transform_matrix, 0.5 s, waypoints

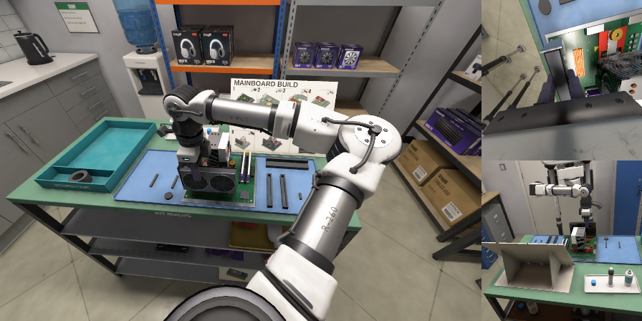R 661 32 125, 0 0 -100, 96 -28 0, 25. Base. Head -11 43. Camera 252 -16 539, 72 -14 -68, -20 -98 0
matrix: 0.284 0.959 -0.003 0.661 0.959 -0.284 -0.002 0.032 -0.003 -0.002 -1.000 0.125; gripper: 0.025
base: 0.000 0.000 0.000
head: -0.197 0.747

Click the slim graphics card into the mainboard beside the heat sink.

matrix: 0.283 0.959 0.003 0.662 0.959 -0.283 -0.012 0.037 -0.011 0.006 -1.000 0.118; gripper: 0.015
